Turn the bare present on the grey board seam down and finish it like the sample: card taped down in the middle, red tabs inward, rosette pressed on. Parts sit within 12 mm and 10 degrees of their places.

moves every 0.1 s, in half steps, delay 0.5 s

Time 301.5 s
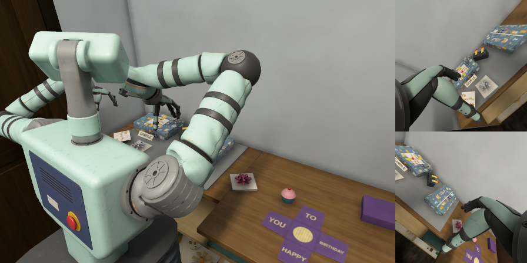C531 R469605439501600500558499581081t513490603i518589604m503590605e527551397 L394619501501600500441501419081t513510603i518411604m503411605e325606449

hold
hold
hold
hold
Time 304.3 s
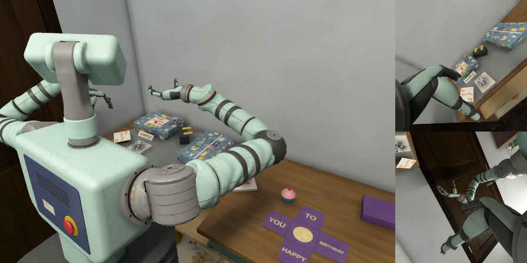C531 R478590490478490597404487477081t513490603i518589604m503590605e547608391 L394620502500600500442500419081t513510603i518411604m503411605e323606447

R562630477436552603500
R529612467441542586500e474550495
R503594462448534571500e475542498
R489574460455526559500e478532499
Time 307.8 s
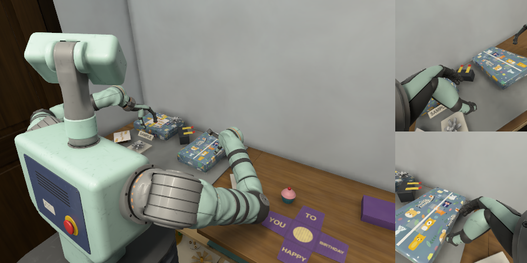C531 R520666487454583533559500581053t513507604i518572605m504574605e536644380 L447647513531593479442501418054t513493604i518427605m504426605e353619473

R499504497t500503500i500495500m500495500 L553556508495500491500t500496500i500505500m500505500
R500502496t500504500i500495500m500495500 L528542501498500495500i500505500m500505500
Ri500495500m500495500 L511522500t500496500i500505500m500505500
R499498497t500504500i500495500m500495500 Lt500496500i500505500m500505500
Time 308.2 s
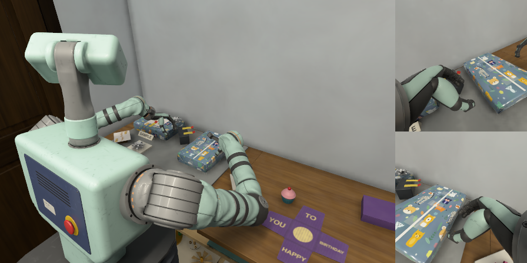C531 R520669487454583533559500581042t513513604i518566605m504568605e535645380 L468661517541586470441500419042t513487604i518433605m504432605e371633476

Rt500504500i500495500m500495500 Lt500496500i500505500m500505500
Rt500504500i500495500m500495500 Lt500496500i500505500m500505500
R499496497t500504500i500495500m500495500 Lt500496500i500505500m500505500
Rt500504500i500495500m500495500 Lt500496500i500505500m500505500
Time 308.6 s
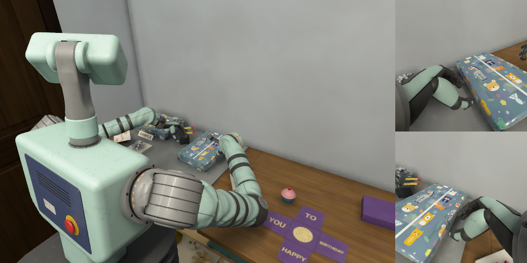C531 R520670487454583533559500581032t513516604i517561605m504562605e535645379 L476670519545583467441499419033t513484604i518439605m504438605e380639474

Rt500504500i500495500m500495500 L500494496t500496500i500505500m500505500
Rt500504500i500495500m500495500 L500492496t500496500i500505500m500505500
Rt500504500i500495500m500495500 L500494496t500496500i500505500m500505500
Rt500504500i500494500m500495500 Lt500495500i500506500m500505500
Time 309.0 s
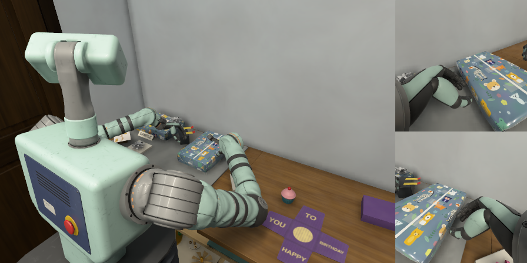C531 R520670487454583533559500581022t513521604i517555605m504556605e535645379 L476671519545583467441500419022t513479604i518445605m504444605e380639474

Rt500505500i500494500m500495500 Lt499495500i500506500m500505500
Rt499505500i500494500m500495500 Lt499495500i500506500m500505500
Rt499505500m500495500 Lt500495500m500505500
R499504497t500505500m500496500 L500504496t500495500m500504500
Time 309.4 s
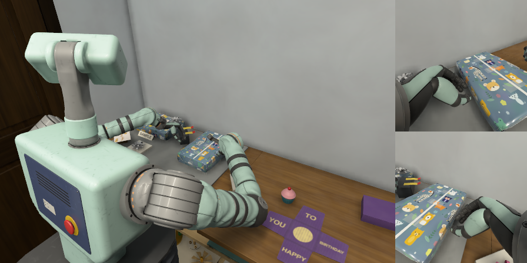C531 R520670487454583533559500581012t513525604i517549606m504550605e535645379 L476670518545583467441500419012t513475605i518451606m504450605e379639474

R497522497501500498500t500505500 L503522493t500495500
R494538498t500505500 L507536490t500496500
R494540498t501505498i500496499m500498499 L505542489t501493498i500506498m500503499
R496534498t502515493i499489495m500494497 L503538493t502485493i499511495m500505497
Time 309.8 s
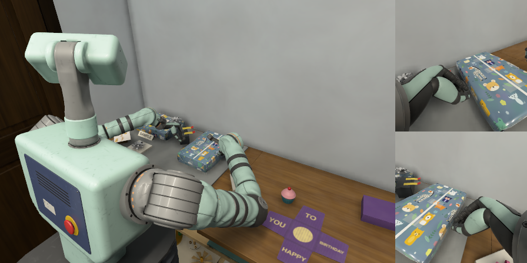C531 R520670487454583533559500581001t513530605i518543606m504545606e535645379 L476670518545583467441500419001t513469605i518457606m504456606e379639474

R496528500t501511496i499491497m500496498 L505528493t501489496i499508497m500504498
R494518499t500503499i499497499m500499500 L505516493t501496499i499503499m500501500
R493506501 L505506493t501498499
R494498504i500498499 L508498492i500502499
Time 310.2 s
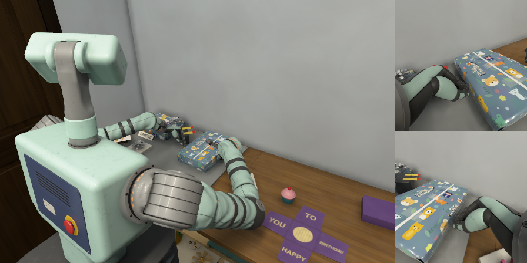C531 R519678487455583533559499581000t513534605i518543606m504542605e532648379 L477677517545583467441500419000t513466605i518457606m504458606e381642472

R494496504t501503499 L508496491t500498499m500500499
R492496503 L508496491m500500499
Lt501496499
hold
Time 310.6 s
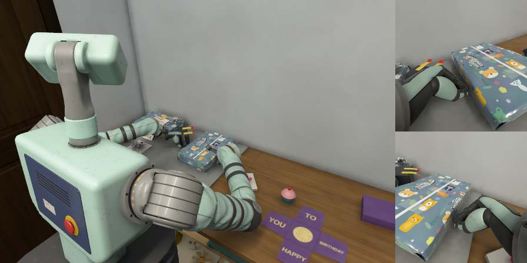C531 R518682487455583533559499581000t512535604i517542605m504541605e530649379 L478682516545583467441500419000t512465604i518458605m503459605e382644471

Rt501504498
Ri501501500
R492486499 L506486492t501496498
R493464495t501504499 L507464488i501498500
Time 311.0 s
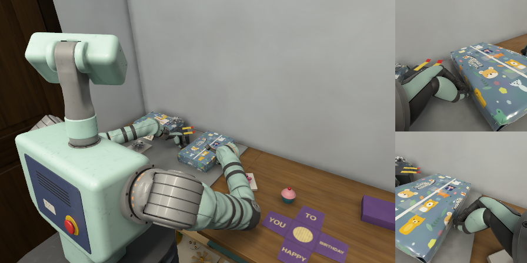C531 R518683488456583533559499581000t512533604i517539604m504540605e530649380 L478683516545583467442500419000t511467605i517461604m504459605e383645471

R492440488i501502501 L506442481501500498500
R489422480 L503424473
R481418468t501504499 L495418461i501497501e479484508
R466426448i501502500e520496478 L480424439t501496499
R453436432 L466436422
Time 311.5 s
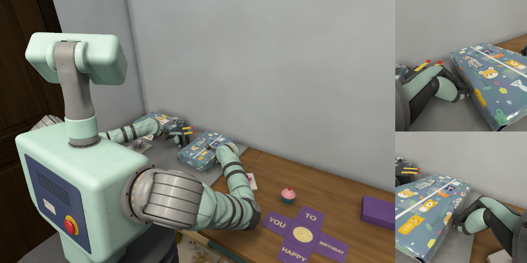C531 R518680487456583533559499581000t511532604i518538604m504540605e531649380 L478680515545583467442500419000t511468604i517462604m504459605e382644472

R443442424 L457444412i501496501
R440450418i501503501 L454450409
R440452418t501503498i501504501 L454452409
R442452421 L457452412
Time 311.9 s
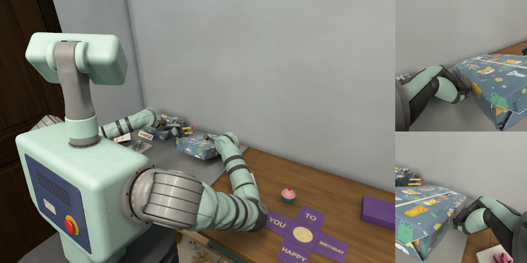C531 R515665480456583533559499581000t511533604i518539605m504540605e536648375 L476664508545583468442500418000t511468604i518462604m504459604e375640473

R446448427i501504501 L461448418
R465454455 L481454444t501497498i502495501e482480501
R504472511t501504499 L517472501
R537488557t501504499 L549488549
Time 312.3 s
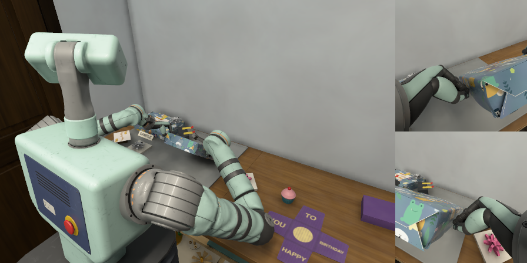C531 R504654462456583534559499581000t511532604i518538604m504540605e537650367 L465654491545583469442501418000t511468604i518463604m504459604e361635470

R549496578t501504499i502506502 L562496568
R551500578i502507502 L564500569t501496499i502493502
R550500576i502507502 L560500567i502493502
R547502572 L559502565i502492502
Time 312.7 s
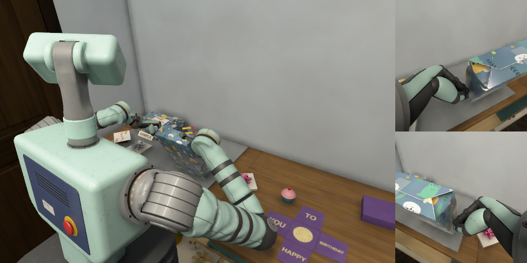C531 R499645454456583534559499581000t510531603i517536603m504540605e539649367 L461645482545583469442501419000t510469604i518464603m504459604e356631471

R547512572t501503499i502507502 L561512565i502493502e579514514
R549522573i502507502 L561522565
R547534572i502507502 L559534565t501497499i502493502
R543542568i502507502 L555542559i502493502
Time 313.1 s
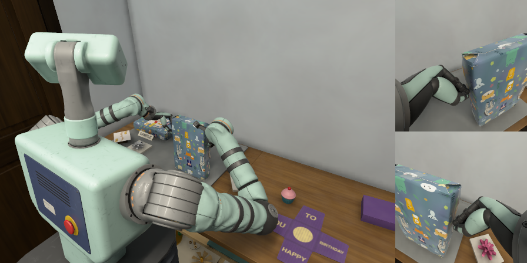C531 R513645473455583532558500581000t510531603i518536603m504540605e540643375 L474645501545583467441500419000t510469603i518464603m504459604e370630477

R538550560 L550550552i502493502
R531554550 L541558541i502493502
R522562540 L535564530i502493502
R512564527 L527564518
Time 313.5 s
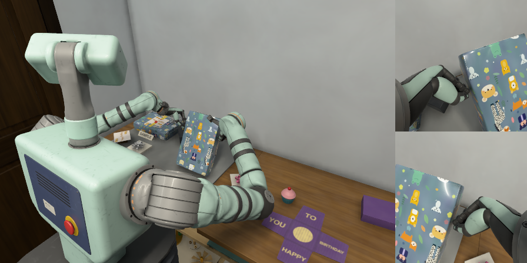C531 R523651487455583532558500581000t510531603i518536603m504540605e538639383 L485651515545583467441499419000t510469603i518464603m504459605e386632480

R501556513 L515556504
R493546501 L507546494
R487544494i502506501 L500544485
R484542491 L497540481
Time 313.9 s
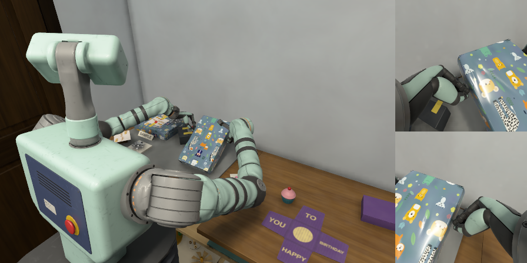C531 R532664498455583532558500581000t510531603i518537604m504540605e533637391 L493664526545583467441500419000t510468603i518463603m504459605e399634478

R483536488 L497536481
R488528488 L496528485
R497512488 L494512493
R505498489500500500500 L489498500i502494501
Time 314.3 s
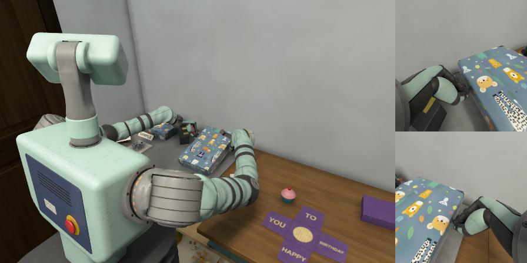C531 R533676499455583533559500581000t510531603i518537604m504540605e530639392 L493676528545583468442500419000t510468603i518464603m504459605e402638476

R511486489 L487486505i501495501
R508480491t501503500i500504501 L489480506m500501500
Lt501497500i500497500
R500494496i500503500
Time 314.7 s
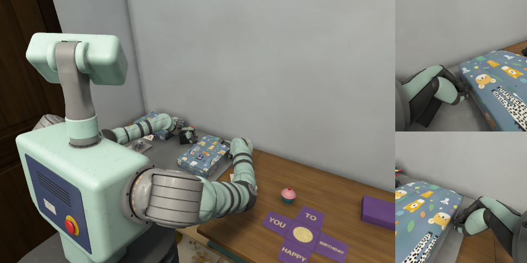C531 R532682497455583533559499581000t510532603i519538604m504540605e529642390 L492682526546583468442500419000t510468603i518462604m504459605e402641474

hold
hold
R502476494 L498482499
R506452492 L496466500
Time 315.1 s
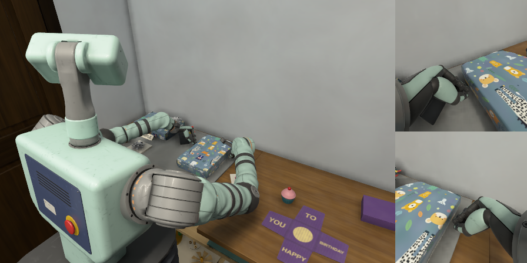C531 R533680496455583533559499581000t510533603i519539605m504541605e530642388 L490680527545583468442500419000t510467603i519461605m503459605e400640475

R509436478499500502500t501503499 L493450501
R515430461i500502500 L489440500i500498500
R525442432e546498444 L470440489497500501500t501497499
R531454407 L447446475
R533464392 L434454467500500500500
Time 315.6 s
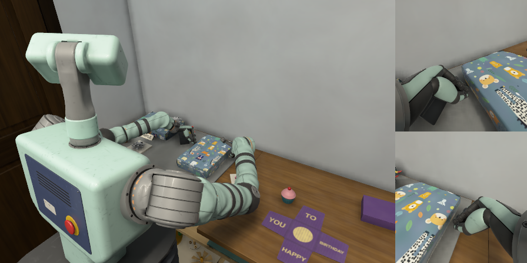C531 R534677496455583533559499581000t510533604i518539605m504541605e532641387 L490678527545583468442500419000t510467603i518461604m503459605e399639475

R534470390 L425462461
R536474391 L421468462
R535476393 L422470464
R536478391 L422474464
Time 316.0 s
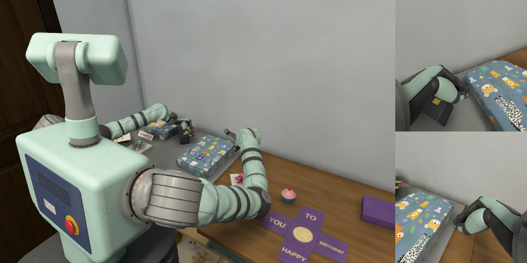C531 R538665485455583533559500581000t510533603i518539604m504541605e542642375 L485667527545583467442499419000t510467603i518461604m503459605e390636477

R536478389 L421476462
R536478389 L419476461
R536480391e504472399 L420476464
R534480395e495472404 L425480466
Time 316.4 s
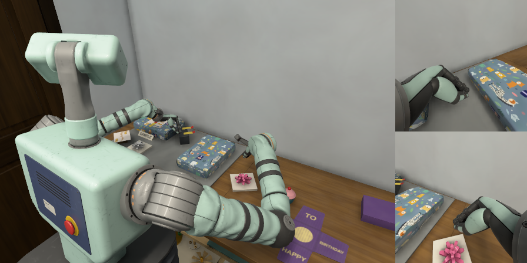C531 R546658461455583533559500581000t510533603i518539604m504541605e550641353 L469659519545583468442500418000t510467603i518461604m503459605e370634475

R531482402 L436484471
R524488423 L452486480
R517492451 L469490487
R510494476 L483496493i500498500
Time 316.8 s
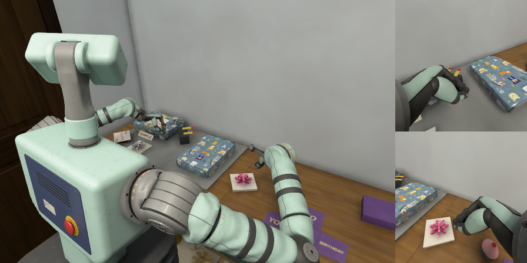C531 R554654438455583533559500581000t510533603i518539604m504541605e553636329 L451654511545583468442500418000t510467603i518461604m503459605e352629469

hold
R501498498 Lt501496500
hold
hold
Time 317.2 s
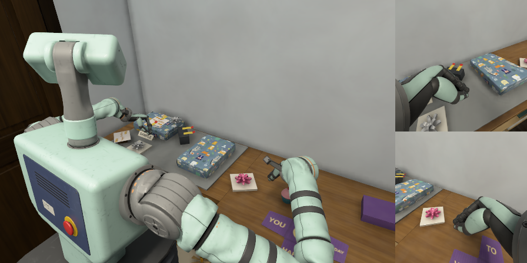C531 R560651418455583533559500581000t510533603i518539604m504541605e551630314 L439651505545583467442500419000t510467603i518461604m503459605e342623463

hold
hold
R499498497 L496498498t501497499
hold
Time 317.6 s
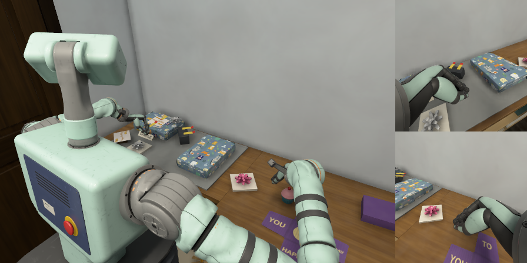C531 R561651418455583533559500581000t510533603i518539604m504541605e551630313 L438651505545583467442499419000t510467604i518461604m503459605e341623463

Ri500501500
Rt501503500
R498498499
B500501497
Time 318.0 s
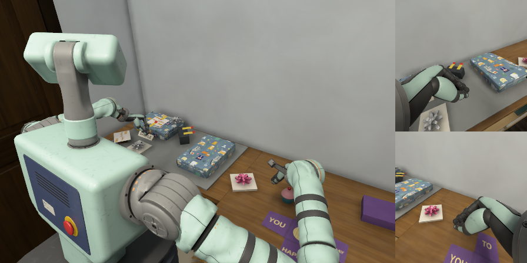C531 R561651417455583533559500581000t510533603i518539605m504541605e551630313 L438651505545583467442499419000t510466604i518461604m503459605e341623463

B502504487
B504508472
B506512458
Ri500502500 B508515447
B509518438
B510519432
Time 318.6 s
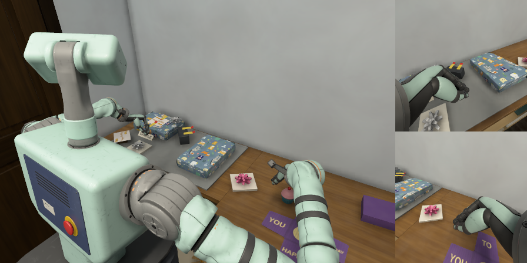C531 R561651416455583533560500580000t510533604i518539604m504541605e549630312 L440651505545583466440500420000t510466604i518461604m503459605e342623465

Rm500499499 B511520428
B511520429
R499498497 B511519432
B510517439
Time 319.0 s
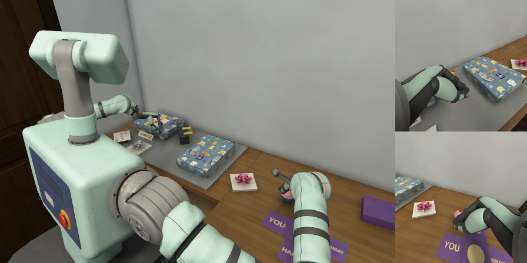C531 R565651402461583540572500570000t510533604i518539604m504541605e537630301 L459651509539583460429499430000t510466604i518461604m503459605e356623484

B508514449
B505511461
Ri501502500 B503507475
B502503489
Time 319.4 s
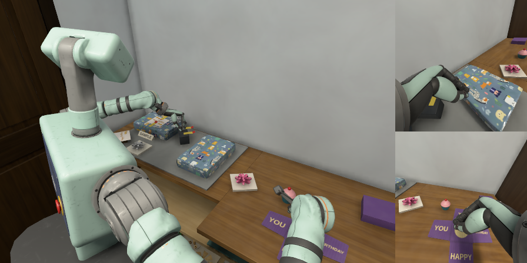C531 R565651381470583547585500553000t510533604i518539604m503541605e517630288 L485651509529583452415499447000t510466604i518461604m503459605e379623506

hold
hold
hold
Rt501503499
